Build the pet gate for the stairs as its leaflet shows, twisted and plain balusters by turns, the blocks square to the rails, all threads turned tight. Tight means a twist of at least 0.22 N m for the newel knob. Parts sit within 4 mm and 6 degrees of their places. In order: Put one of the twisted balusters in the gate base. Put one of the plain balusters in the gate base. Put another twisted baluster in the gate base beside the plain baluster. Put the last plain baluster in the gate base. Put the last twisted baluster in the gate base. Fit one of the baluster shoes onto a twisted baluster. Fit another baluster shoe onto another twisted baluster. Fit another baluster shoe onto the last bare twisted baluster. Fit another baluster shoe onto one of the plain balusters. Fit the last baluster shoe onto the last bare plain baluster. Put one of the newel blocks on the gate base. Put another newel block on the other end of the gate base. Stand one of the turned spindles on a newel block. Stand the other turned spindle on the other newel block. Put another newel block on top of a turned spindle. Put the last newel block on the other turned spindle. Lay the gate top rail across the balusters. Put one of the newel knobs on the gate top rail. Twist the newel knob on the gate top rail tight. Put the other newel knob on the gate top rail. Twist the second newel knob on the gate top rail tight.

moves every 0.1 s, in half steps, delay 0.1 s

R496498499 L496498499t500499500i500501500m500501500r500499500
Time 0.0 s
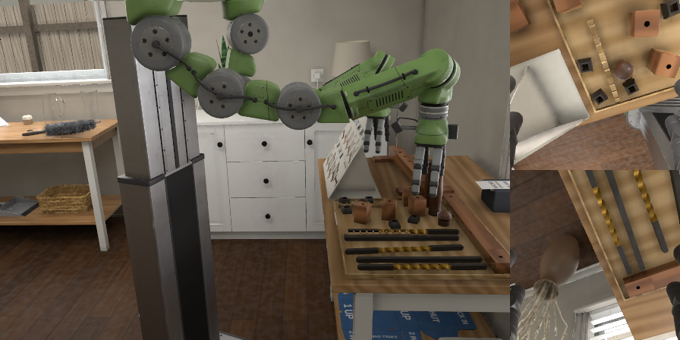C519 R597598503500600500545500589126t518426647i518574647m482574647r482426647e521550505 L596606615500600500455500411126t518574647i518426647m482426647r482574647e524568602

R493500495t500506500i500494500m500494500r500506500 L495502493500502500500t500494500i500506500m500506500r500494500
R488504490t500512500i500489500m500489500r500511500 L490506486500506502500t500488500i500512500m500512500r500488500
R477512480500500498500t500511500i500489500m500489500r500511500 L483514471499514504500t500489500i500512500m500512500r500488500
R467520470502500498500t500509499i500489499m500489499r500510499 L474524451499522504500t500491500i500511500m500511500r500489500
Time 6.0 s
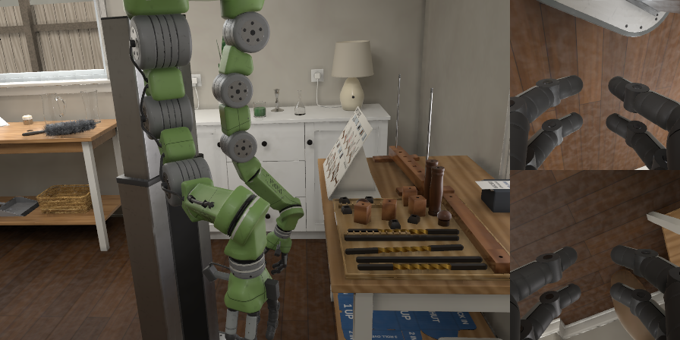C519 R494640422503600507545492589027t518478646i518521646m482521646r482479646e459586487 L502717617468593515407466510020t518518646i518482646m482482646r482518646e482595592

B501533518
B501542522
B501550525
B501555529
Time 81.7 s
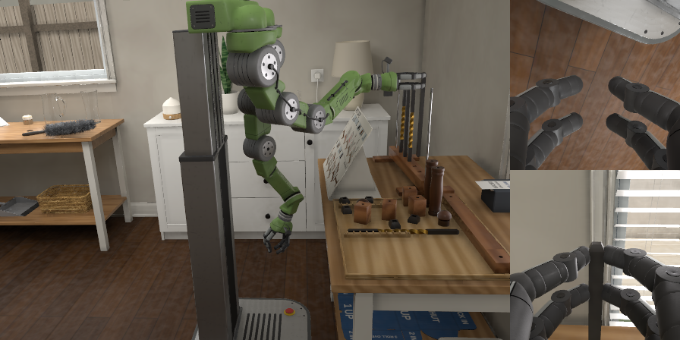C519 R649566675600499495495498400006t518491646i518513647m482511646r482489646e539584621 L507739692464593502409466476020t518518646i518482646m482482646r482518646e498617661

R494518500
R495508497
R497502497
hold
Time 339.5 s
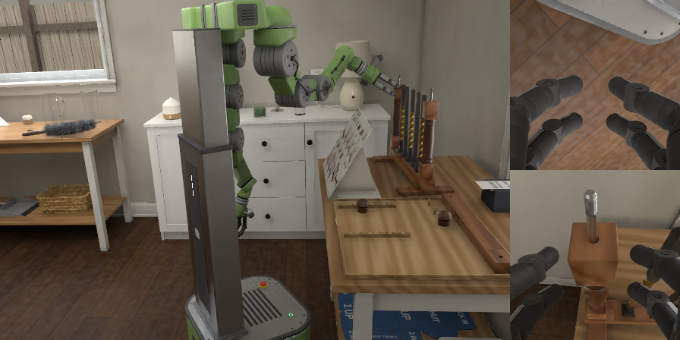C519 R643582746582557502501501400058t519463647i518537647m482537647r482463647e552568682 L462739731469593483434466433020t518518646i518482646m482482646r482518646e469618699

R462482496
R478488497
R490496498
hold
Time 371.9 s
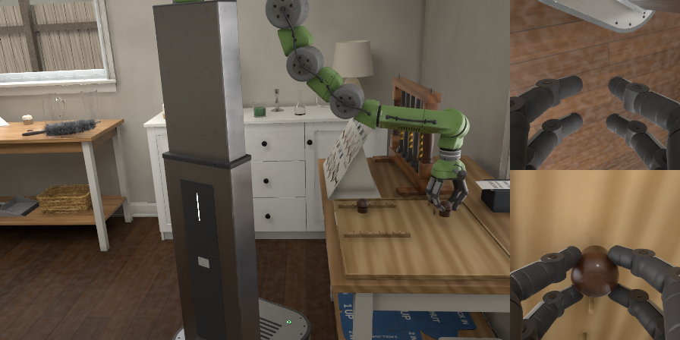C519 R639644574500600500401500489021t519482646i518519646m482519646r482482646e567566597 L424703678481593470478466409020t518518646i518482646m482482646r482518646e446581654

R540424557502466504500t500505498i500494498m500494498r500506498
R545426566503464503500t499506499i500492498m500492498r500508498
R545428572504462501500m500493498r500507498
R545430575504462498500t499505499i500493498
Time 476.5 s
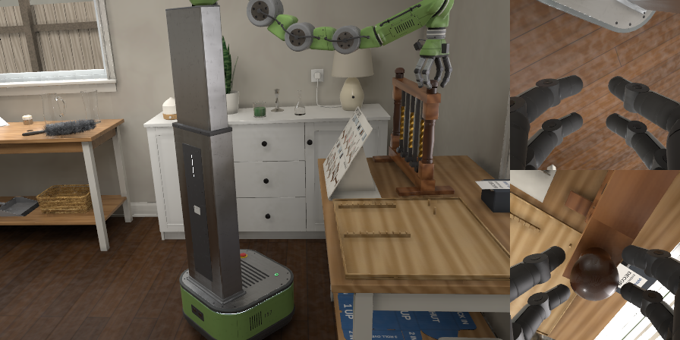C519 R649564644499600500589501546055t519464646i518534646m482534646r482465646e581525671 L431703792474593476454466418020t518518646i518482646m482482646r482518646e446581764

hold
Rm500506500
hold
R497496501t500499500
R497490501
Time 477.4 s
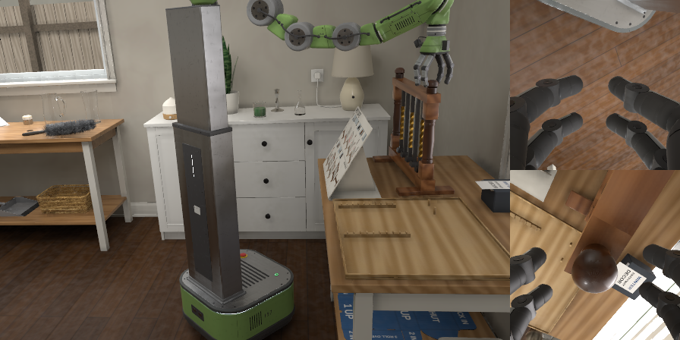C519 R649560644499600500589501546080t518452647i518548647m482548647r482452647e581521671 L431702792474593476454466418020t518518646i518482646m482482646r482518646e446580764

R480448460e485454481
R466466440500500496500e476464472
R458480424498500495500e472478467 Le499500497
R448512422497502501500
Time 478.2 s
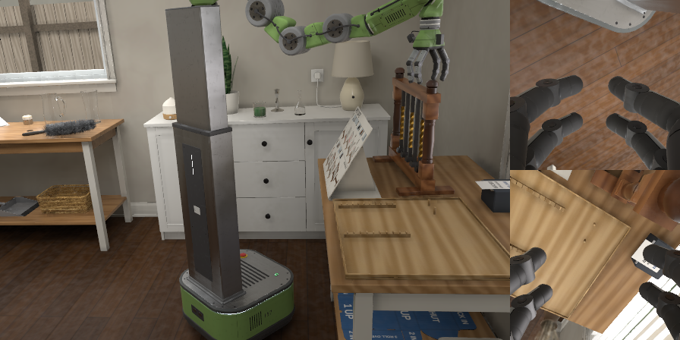C519 R634557620500600499590501544080t518452647i518548647m482548647r482452647e572515661 L431702792474593476454466418020t518518646i518482646m482482646r482518646e446581763

R446582474501500516500
R443584480503498515500
R442584486504496513500
R438582488504494513500
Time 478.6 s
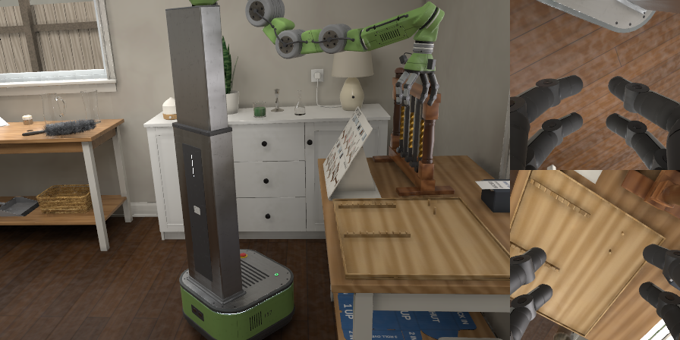C519 R623575614488599500589511545080t518452647i518548647m482548647r482452647e568524658 L431703792474593476454466418020t518518646i518482646m482482646r482518646e446581764

R437580492504494513500
R442572495503494511500
R450562497503496508500
R462546499502498505500
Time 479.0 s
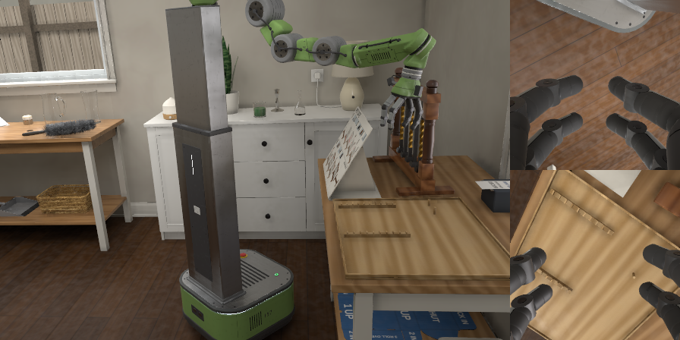C519 R610592612479598502586517549080t518452647i518548647m482548647r482452647e562534658 L431703792474593476454466418020t518518646i518482646m482482646r482518646e446581764

R477528501500498504500
R488512501
hold
hold
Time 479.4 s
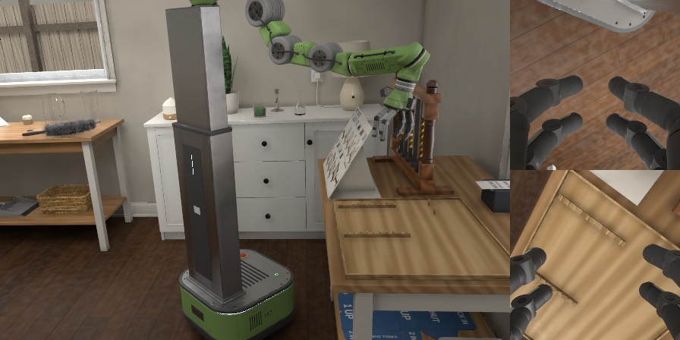C519 R605599611476597503584520550080t518452647i518548647m482548647r482452647e560538659 L430703792474593476454466418020t518518646i518482646m482482646r482518646e446581764

hold
hold
hold
R499498502
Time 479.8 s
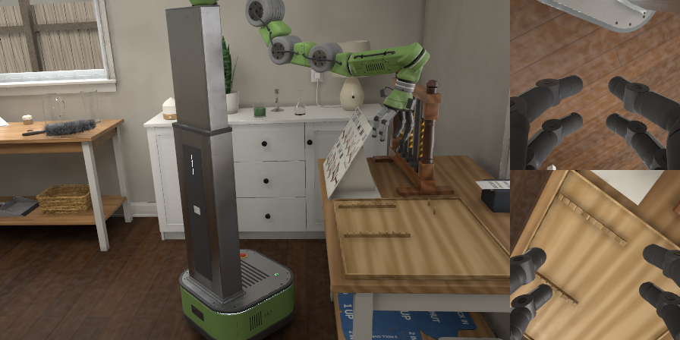C519 R605599611476597502584520550080t518452647i518548647m482548647r482452647e560538659 L431703792474593476454466418020t518518646i518482646m482482646r482518646e446581764

hold
R499498502
hold
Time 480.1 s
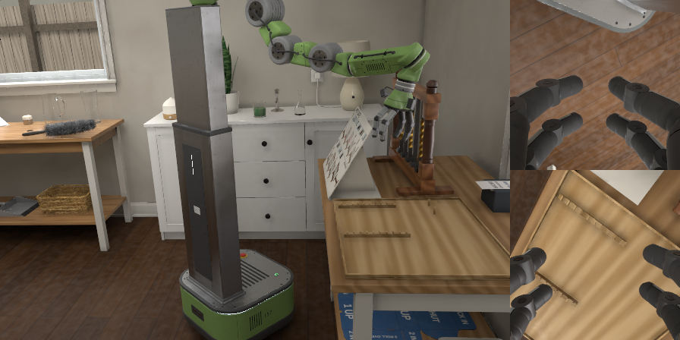C519 R605599611476597502584520550080t518452647i518548647m482548647r482452647e560538659 L431703792474593476454466418020t518518646i518482646m482482646r482518646e446581764

hold
hold
hold
hold
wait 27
done
